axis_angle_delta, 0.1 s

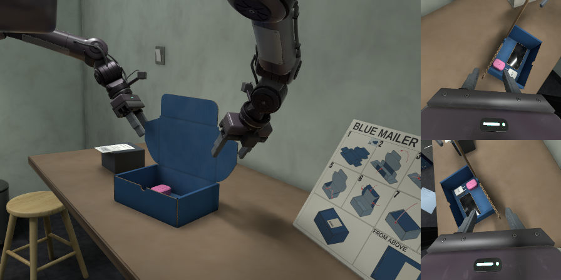R 523 -194 170, 17 61 -78, 90 -42 -13, 66. L 521 122 171, 18 -60 -78, -89 -43 13, 54. Base. Camera -241 -774 427, 74 63 -23, 65 -76 4

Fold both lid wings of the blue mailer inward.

right position: 0.0 0.0 0.0
left position: 0.1 0.0 -0.1
base: 0.0 0.0 0.0
